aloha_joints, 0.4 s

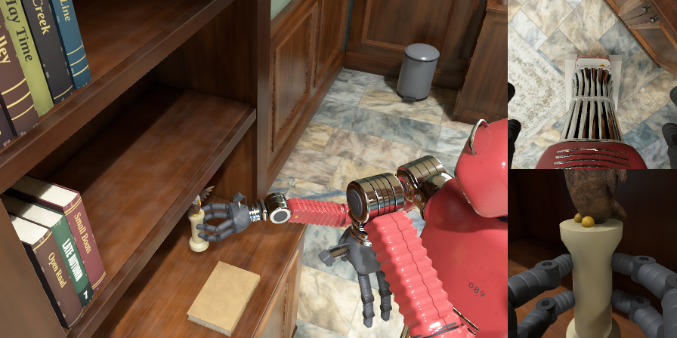R joints -4 28 22 112 -148 25 -91, 579 -524 978, 99 -15 -7, -15 -99 1, 27, tips 18 -21 146, 18 22 146, -18 22 146, -18 -22 146. L joints 114 14 -66 96 -66 115 2, 399 -4 1256, 0 1 -100, 1 -100 -1, 126, tips 18 74 147, 18 -74 147, -18 -74 147, -18 74 147. Torso joints 447. Camera 787 450 2043, -27 -71 -65, -93 36 0
[1.985, 0.240, -1.160, 1.681, -1.151, 1.999, 0.038, 1.00, 0.018, 0.074, 0.147, 0.018, -0.074, 0.147, -0.018, -0.074, 0.147, -0.018, 0.074, 0.147, -0.077, 0.484, 0.388, 1.946, -2.591, 0.439, -1.596, 0.21, 0.018, -0.021, 0.146, 0.018, 0.022, 0.146, -0.018, 0.022, 0.146, -0.018, -0.022, 0.146, 0.447]

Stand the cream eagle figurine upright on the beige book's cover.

[1.985, 0.241, -1.159, 1.682, -1.150, 1.999, 0.038, 1.00, 0.018, 0.074, 0.147, 0.018, -0.074, 0.147, -0.018, -0.074, 0.147, -0.018, 0.074, 0.147, -0.116, 0.413, 0.285, 2.102, -2.622, 0.486, -1.607, 0.10, 0.018, 0.009, 0.130, 0.018, -0.019, 0.122, -0.018, -0.019, 0.122, -0.018, 0.019, 0.123, 0.447]
